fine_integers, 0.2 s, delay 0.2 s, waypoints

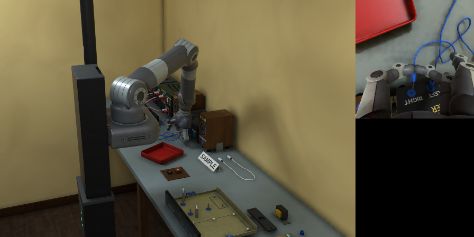R 453 546 840, -4 31 -95, -10 94 31, 0, tips 0 -12 158, 30 95 176, 0 8 160, -30 95 176. Base. Camera -289 -1683 1860, 29 89 -36, 95 -31 0
45343,54602,84042,1628,-30758,-4917,0,0,-1235,15771,3034,9459,17614,0,836,16000,-3034,9459,17628,0,0,0

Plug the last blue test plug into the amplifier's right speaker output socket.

45702,54529,83998,1628,-30819,-4812,0,0,-785,15573,3034,9412,17581,0,87,15601,-3034,9528,17621,21,0,3
